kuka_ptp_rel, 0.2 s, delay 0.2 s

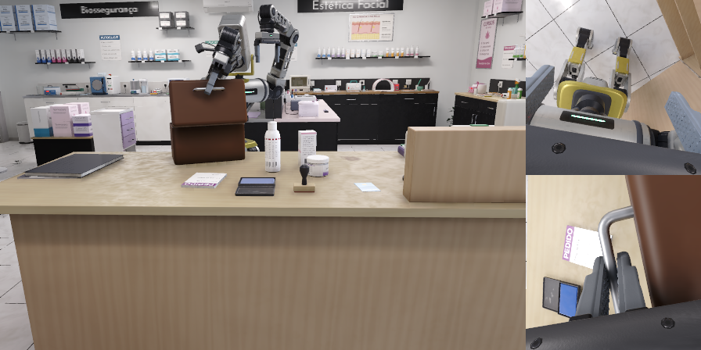R joints 126 2 118 43 24 78 81, 531 -523 1222, 4 -51 -86, -86 42 -29, 10. L joints 158 6 -105 74 -23 104 -112, 280 -18 1326, 0 0 -100, 0 -100 0, 110. Torso joints 420. Camera 1740 -1332 1305, -73 63 -26, 66 75 -2

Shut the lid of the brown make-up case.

R: PTP_REL {A1 3.17, A2 -5.02, A3 -0.77, A4 9.65, A5 -0.70, A6 0.55, A7 -3.83}
R: GRIP(8.3)
L: PTP_REL {A1 -0.11, A2 -0.11, A3 -0.04, A4 -0.19, A5 -0.04, A6 0.05, A7 -0.08}
